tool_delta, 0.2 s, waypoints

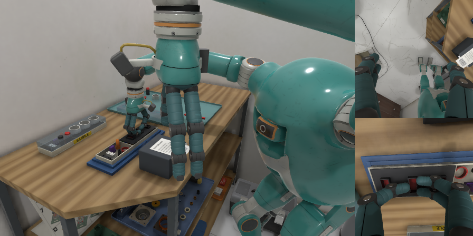R -137 417 762, 3 100 1, -47 2 -88, 11, tips 0 -16 130, 12 12 131, -12 12 131. L 1 174 300, 0 100 0, -23 0 97, 126, tips 0 75 145, 12 -74 147, -12 -74 147. Base. Camera 462, 1 42 91, 100 -3 0

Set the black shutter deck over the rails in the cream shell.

R498502503500500500489t500510494i500492496m500492496 B500500500
